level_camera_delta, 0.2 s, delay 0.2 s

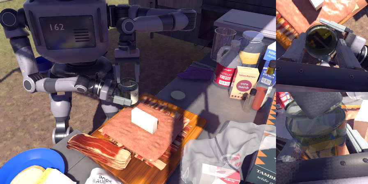R -33 583 762, 97 21 -13, -14 0 -99, 85. L -41 498 762, 2 95 -31, -100 0 -8, 65. Camera 678, 0 59 80, 100 0 0

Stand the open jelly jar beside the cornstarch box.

R500498500500500500509 L499500500500500500490
